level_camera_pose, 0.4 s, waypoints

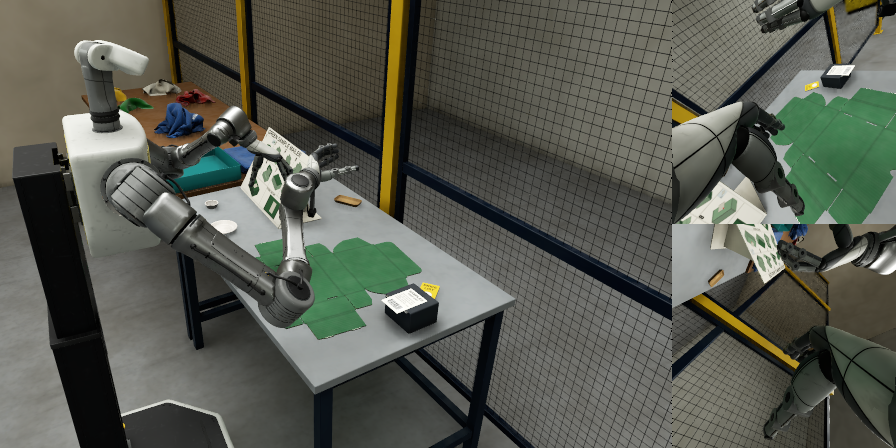R 34 632 1551, 88 -7 47, -47 -6 88, 104, tips 9 -10 133, 25 112 135, 6 113 135, -11 113 131. L -205 763 1681, 1 100 -9, -100 0 -7, 104, tips 9 10 133, 25 -112 135, 6 -113 135, -11 -113 131. Base. Camera 1063, 1 48 88, 100 -2 0
R509658638588493547453494588104t500500500i500500500m500500500r500500500 L449691670501600491400500493104t500500500i500500500m500500500r500500500 B500500500

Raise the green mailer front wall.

R505690620565570529510454588104
